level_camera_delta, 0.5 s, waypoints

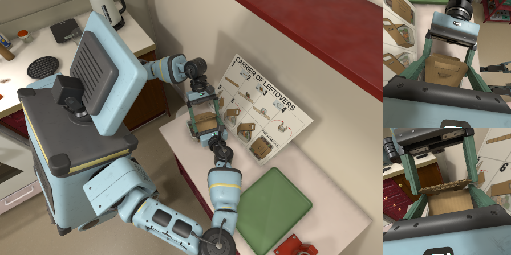R 32 756 455, -29 22 93, 95 0 30, 99. L 32 723 456, 18 81 -56, -95 -1 -32, 99. Base. Camera 868, -3 87 49, 100 4 0

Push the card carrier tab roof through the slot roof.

R499499501502499501497 L498500504499500499497
